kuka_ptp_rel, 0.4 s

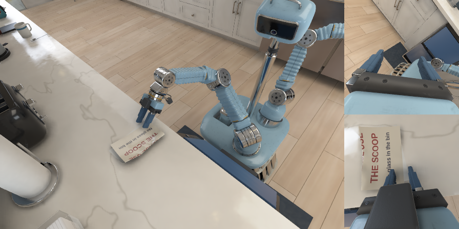R joints 29 -52 -50 75 -37 68 -12, -268 -600 929, 0 -71 -70, -100 1 -2, 36. L joints -14 -14 -23 86 26 89 127, 381 294 964, 35 -73 -59, -74 -60 30, 94. Torso joints 252. Camera 224 -837 1591, -49 41 -76, 71 70 -8

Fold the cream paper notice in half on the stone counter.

R: PTP_REL {A1 -0.76, A2 0.00, A3 -0.60, A4 -1.19, A5 0.01, A6 0.78, A7 -0.57}
R: GRIP(33.0)
